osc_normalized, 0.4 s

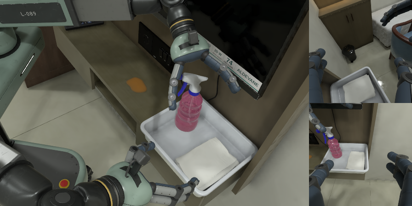R 627 -199 1030, 61 67 -43, 76 -65 6, 103, tips 0 -61 147, 12 59 147, -12 59 147. L 684 -26 1069, 42 -77 -48, -91 -34 -25, 126, tips 0 75 145, 12 -74 147, -12 -74 147. Camera 597 -493 1561, -3 65 -76, 99 14 8

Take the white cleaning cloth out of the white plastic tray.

[0.264, 0.383, -0.341, -0.106, 0.068, -0.037, -0.23, 0.000, 0.083, 0.009, 0.000, -0.059, 0.008, 0.000, -0.059, 0.008, 0.000, 0.000, 0.000, 0.000, 0.000, 0.000, -1.00, 0.000, 0.000, 0.000, 0.000, 0.000, 0.000, 0.000, 0.000, 0.000]
